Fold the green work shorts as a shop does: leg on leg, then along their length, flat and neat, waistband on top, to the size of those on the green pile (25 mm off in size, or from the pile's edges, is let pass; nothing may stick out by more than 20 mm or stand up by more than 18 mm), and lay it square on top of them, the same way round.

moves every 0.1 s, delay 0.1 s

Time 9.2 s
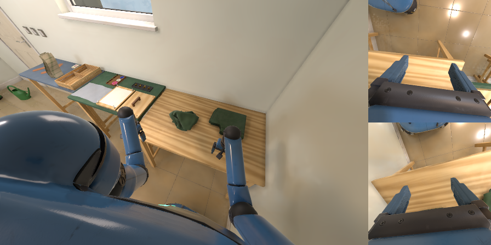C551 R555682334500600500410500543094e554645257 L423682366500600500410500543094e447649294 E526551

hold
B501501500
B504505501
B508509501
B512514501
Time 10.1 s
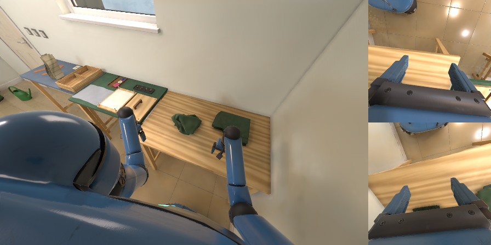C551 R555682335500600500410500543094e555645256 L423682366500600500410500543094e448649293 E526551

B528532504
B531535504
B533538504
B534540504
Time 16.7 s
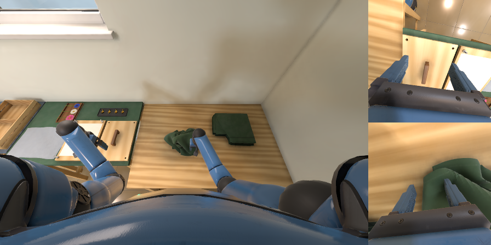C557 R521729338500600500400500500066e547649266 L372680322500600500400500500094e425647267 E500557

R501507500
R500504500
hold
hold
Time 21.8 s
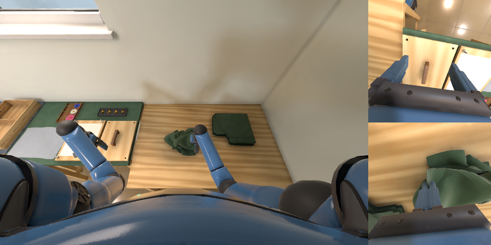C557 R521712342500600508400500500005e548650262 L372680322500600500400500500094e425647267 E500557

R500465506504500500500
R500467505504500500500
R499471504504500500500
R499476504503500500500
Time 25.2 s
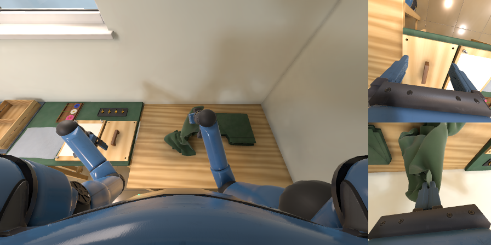C557 R512649361481576563404499473005e547650263 L372680322500600500400500500094e425647267 E500557

R491463509511494503500
R491463508509494504500
R491464508508494504500
R491463508508495504500
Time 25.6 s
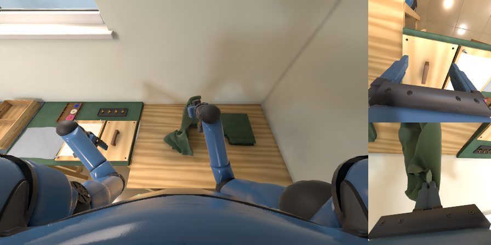C557 R508635364473566570406499465005e546649266 L372680322500600500400500500094e425647267 E500557

R490462507508495504500
R490463507507494505500
R491463507507494505500
R491462506508494504500
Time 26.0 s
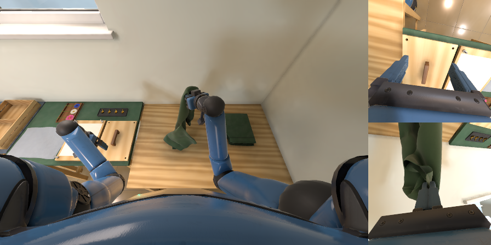C557 R504618368463556574410497457005e543647274 L372680322500600500400500500094e425647267 E500557

R490462506508495504500
R490462506508495505500
R490462505508494505500
R490462505508494504500
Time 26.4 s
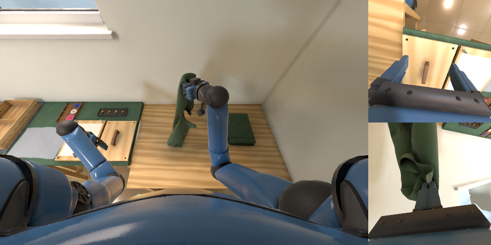C557 R499600371453543577414497449004e540642285 L372680322500600500400500500094e425647267 E500557

R490462505508494504500
R490462504508494505500
R490461503508495505500
R490461503508495504500
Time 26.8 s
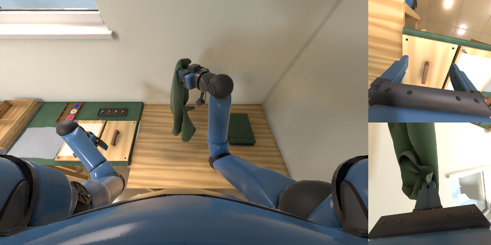C557 R494583373444531577419498442004e538636294 L372680321500600500400500500094e425647267 E500557

R489461503508494504500
R490464502507494504500
R494478501505497503500
R499492500502499502500
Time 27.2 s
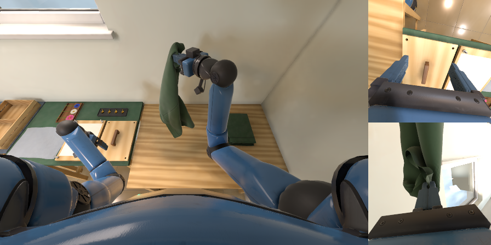C557 R491570374438521575423500436004e536631301 L372680321500600500400500500094e425647267 E500557

hold
hold
hold
hold
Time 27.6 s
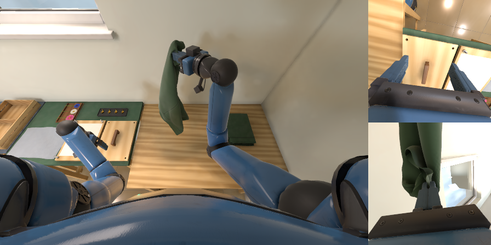C557 R491569374437521575423500436004e536631301 L372680322500600500400500500094e425647267 E500557

hold
hold
hold
hold
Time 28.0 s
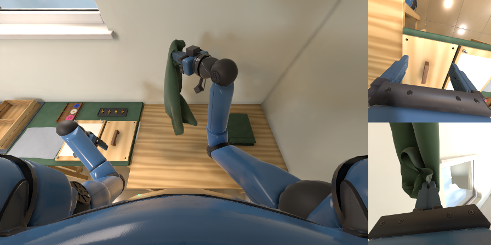C557 R491569374437521575423500436004e537631301 L372680321500600500400500500094e425647267 E500557

hold
hold
hold
hold
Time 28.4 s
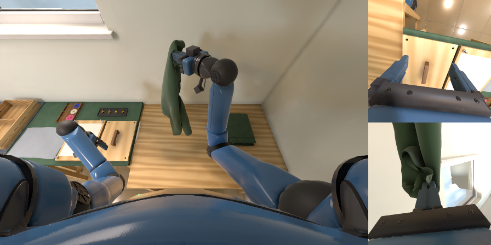C557 R491569374437521575423500436004e536631301 L372680322500600500400500500094e425647267 E500557

hold
hold
hold
hold
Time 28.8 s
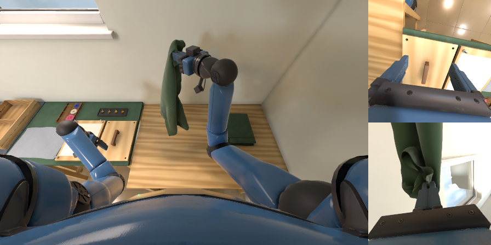C557 R491569374437521575423500436004e536631301 L372680322500600500400500500094e425647267 E500557

hold
hold
hold
hold
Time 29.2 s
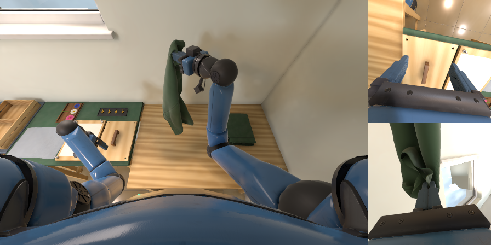C557 R491569374437521575423500436004e536631301 L372680322500600500400500500094e425647267 E500557

hold
hold
hold
hold
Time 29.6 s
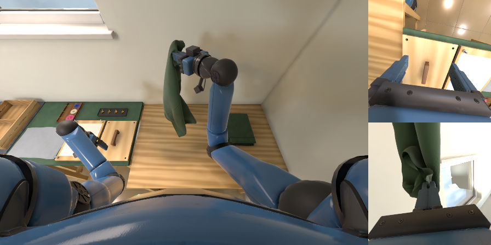C557 R491569374437521575423500436004e536631301 L372680322500600500400500500094e425647267 E500557

hold
hold
hold
hold
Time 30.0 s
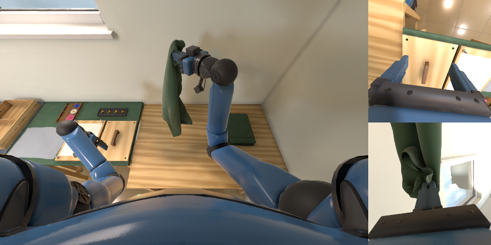C557 R491569374437521575423500436004e536631301 L372680322500600500400500500094e425647267 E500557

hold
hold
hold
hold
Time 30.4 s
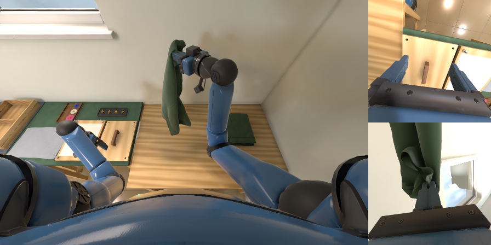C557 R491569374437521575423500436004e536631301 L372680322500600500400500500094e425647267 E500557

hold
hold
hold
hold
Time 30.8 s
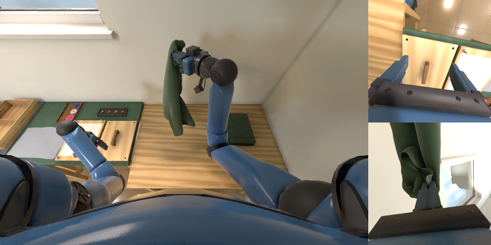C557 R491569374437521575423500436004e536631301 L372680322500600500400500500094e425647267 E500557

hold
hold
hold
hold
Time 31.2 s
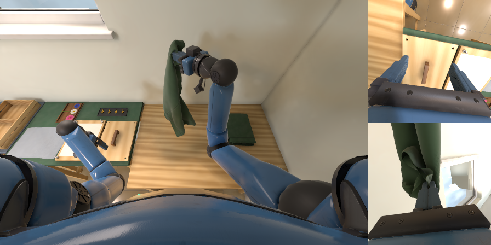C557 R491569374437521575423500436004e536631301 L372680322500600500400500500094e425647267 E500557

hold
hold
hold
hold
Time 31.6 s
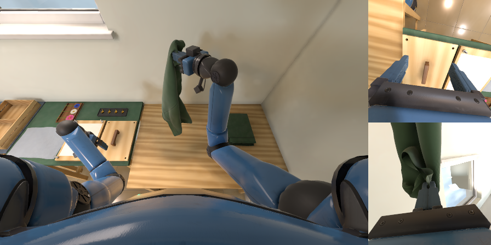C557 R491569374437521575423500436004e536631301 L372680322500600500400500500094e425647267 E500557

hold
hold
hold
hold
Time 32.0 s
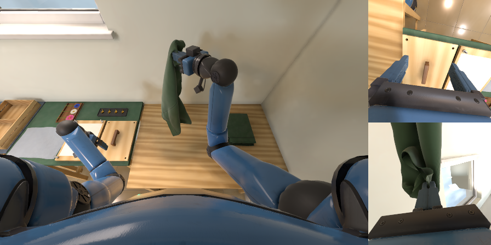C557 R491569374437521575423500436004e536631301 L372680322500600500400500500094e425647267 E500557

hold
hold
hold
hold
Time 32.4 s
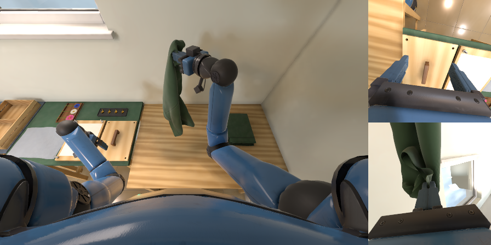C557 R491569374437521575423500436004e536631301 L372680322500600500400500500094e425647267 E500557

hold
hold
hold
hold
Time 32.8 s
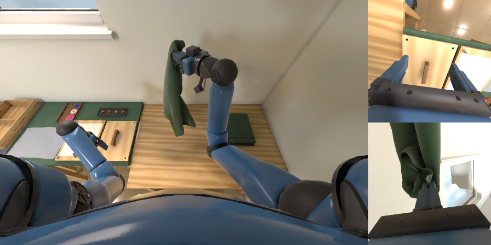C557 R491569374437521575423500436004e536631301 L372680322500600500400500500094e425647267 E500557

hold
hold
hold
hold
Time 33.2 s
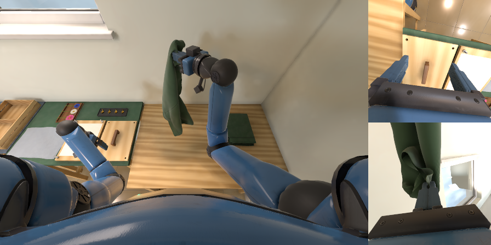C557 R491569374437521575423500436004e536631301 L372680322500600500400500500094e425647267 E500557

hold
hold
hold
hold
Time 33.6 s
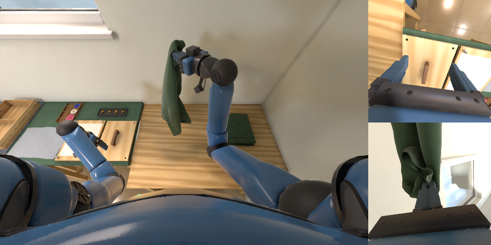C557 R491569374437521575423500436004e536631301 L372680322500600500400500500094e425647267 E500557

hold
hold
hold
hold
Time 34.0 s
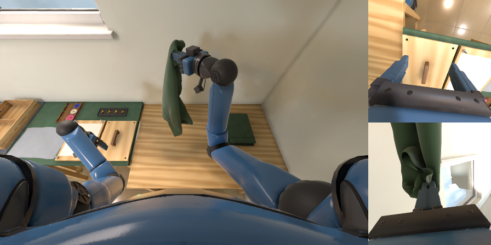C557 R491569374437521575423500436004e536631301 L372680322500600500400500500094e425647267 E500557

hold
hold
hold
hold
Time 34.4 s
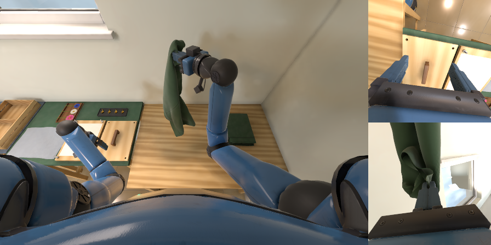C557 R491569374437521575423500436004e536631301 L372680322500600500400500500094e425647267 E500557

hold
hold
hold
hold
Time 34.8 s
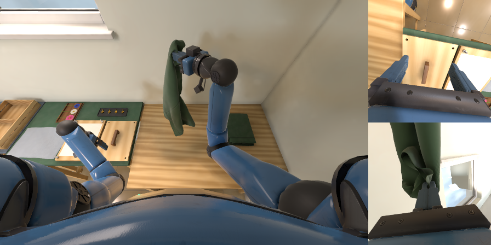C557 R491569374437521575423500436004e536631301 L372680322500600500400500500094e425647267 E500557

hold
hold
hold
hold
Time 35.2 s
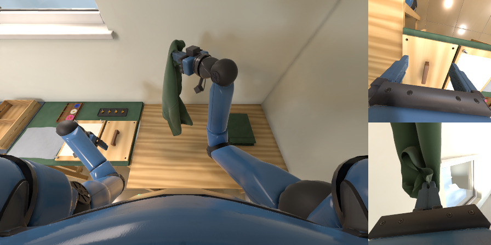C557 R491569374437521575423500436004e536631301 L372680322500600500400500500094e425647267 E500557

hold
L504498505506502499500
L507497511512504499500
R500499499 L509496512514504499500
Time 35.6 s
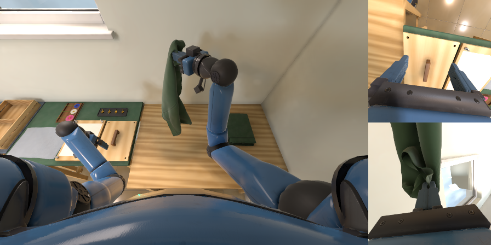C557 R491569374437521575423500436004e537631301 L374680324501600509400501503094e426648265 E500557

L510496512515504498500
L510496511515504498500
L510496511515504499500
L510496511514504499500
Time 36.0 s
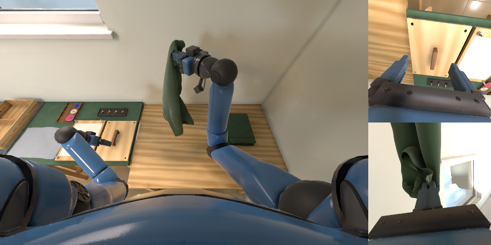C557 R491569374437521575423500436004e536631301 L377678329504596528400502509094e429649262 E500557

L511496511514504498500
L511496509515505498500
L511495508515505498500
L512495508514504498500
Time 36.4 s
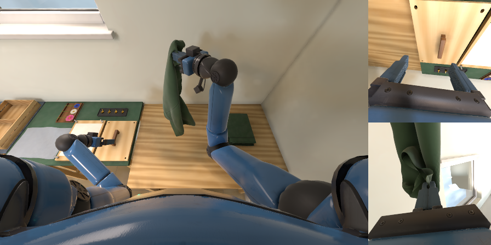C557 R491569374437521575423500436004e536631301 L382677333509587548401501516094e434650256 E500557

L513495508514504498500
L514495507512508497500
L514496506509511496500
L515496505508512496500
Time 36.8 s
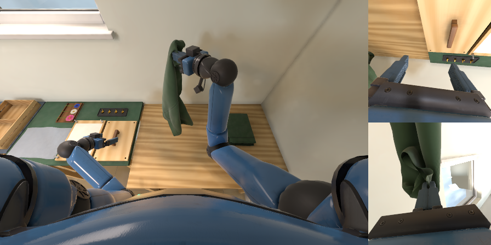C557 R491569374437521575423500436004e536631301 L388674337518576562404501526094e437651252 E500557

L515496504507513496500
L516496504507513495500
L517495504507513495500
L518495503507513495500
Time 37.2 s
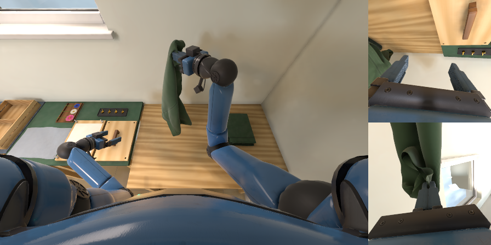C557 R491569374437521575423500436004e536631301 L396673339537566565412504547094e436651253 E500557

L518496502507513495500
L518496502508513495500
L518495502508513496500
L519495501507513496500
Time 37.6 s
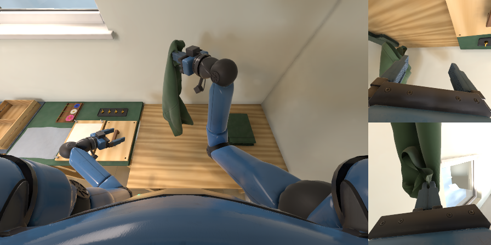C557 R491569374437521575423500436004e536631301 L404671340554556563423503564094e434651255 E500557

L519495500507512495500
L519495500507512495500
L518496499507512495500
L511497499504508497500
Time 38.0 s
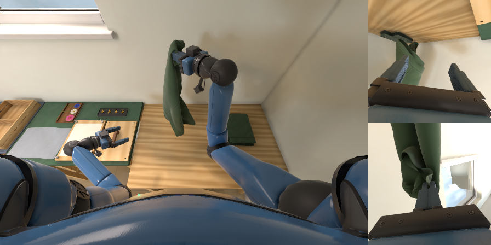C557 R491569374437521575423500436004e536631301 L412669340569545556437501577094e433650256 E500557

hold
hold
hold
hold
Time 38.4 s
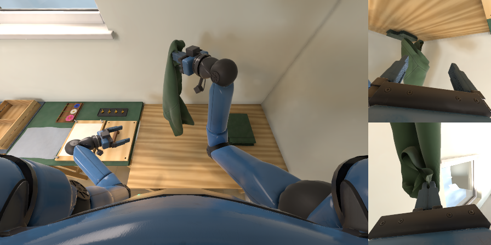C557 R491569374437521575423500436004e536631301 L413669340571544555439500579094e432650257 E500557

L501500500
hold
hold
hold
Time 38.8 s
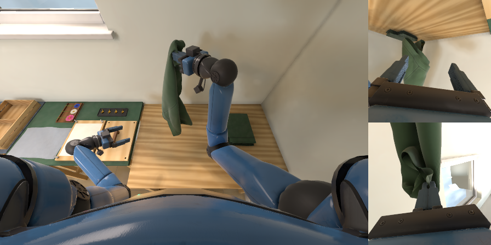C557 R491569374437521575423500436004e536631301 L413669340571544555438500579094e432650257 E500557

hold
hold
hold
hold
hold
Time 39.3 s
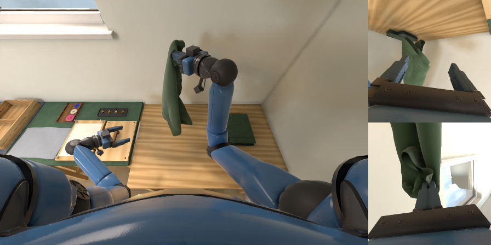C557 R491569374437521575423500436004e536631301 L413669340571544555438500579094e433650257 E500557

hold
hold
hold
hold
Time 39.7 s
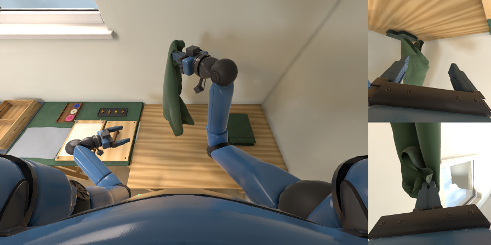C557 R491569374437521575423500436004e536631301 L413669340571544555438500579094e432650257 E500557

hold
hold
hold
hold
hold
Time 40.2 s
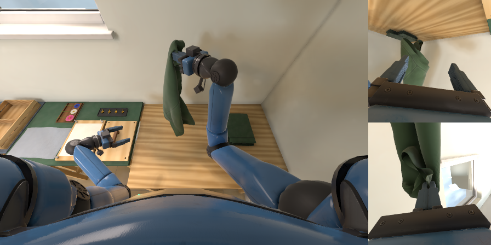C557 R491569374437521575423500436004e536631301 L413669340571544555438500579094e432650257 E500557

hold
hold
hold
hold
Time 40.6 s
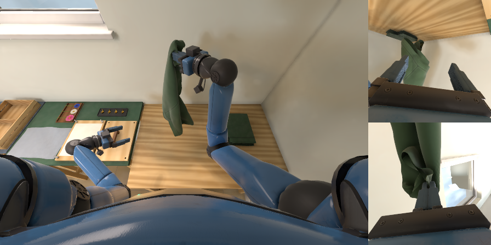C557 R491569374437521575423500436004e536631301 L413669340571544555438500579094e433650257 E500557

hold
hold
hold
hold
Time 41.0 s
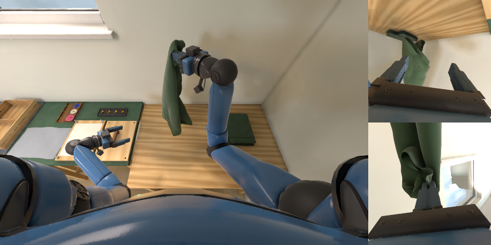C557 R491569374437521575423500436004e536631301 L413669340571544555438500579094e433650257 E500557

hold
hold
hold
hold
hold
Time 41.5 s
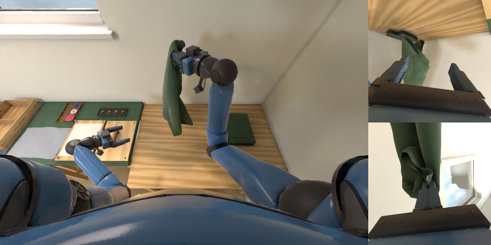C557 R491569374437521575423500436004e536631301 L413669340571544555438500579094e433650257 E500557

hold
hold
hold
hold
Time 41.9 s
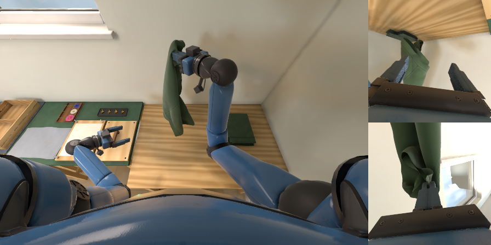C557 R491569374437521575423500436004e536631301 L413669340571544555438500579094e432650257 E500557

hold
hold
hold
hold
hold
